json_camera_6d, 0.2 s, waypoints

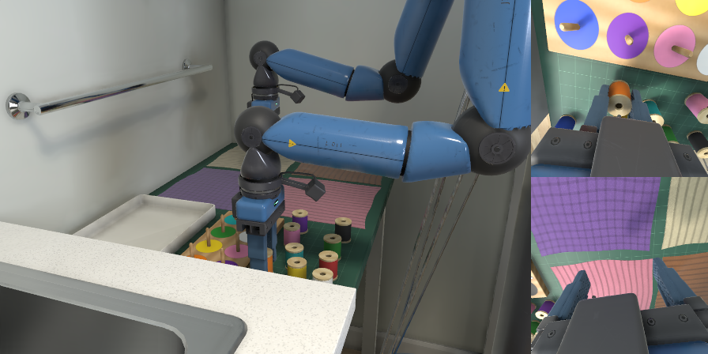R 4 -82 1158, 3 94 35, 27 -34 90, 94. L -4 139 754, 3 94 35, 35 -34 87, 31. Base. Camera 437, -3 -94 -35
{"right": {"position": [0.004, -0.082, 1.158], "rotation": [-0.962, -0.068, 0.264, 0.271, -0.341, 0.900], "gripper": 0.094}, "left": {"position": [-0.004, 0.139, 0.754], "rotation": [-0.934, -0.097, 0.343, 0.355, -0.335, 0.873], "gripper": 0.031}, "base": [0.000, 0.000, 0.000]}

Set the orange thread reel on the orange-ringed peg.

{"right": {"position": [0.005, -0.082, 1.158], "rotation": [-0.962, -0.068, 0.264, 0.271, -0.341, 0.900], "gripper": 0.094}, "left": {"position": [-0.017, 0.092, 0.741], "rotation": [-0.937, -0.100, 0.336, 0.349, -0.334, 0.875], "gripper": 0.027}, "base": [0.000, -0.001, 0.000]}
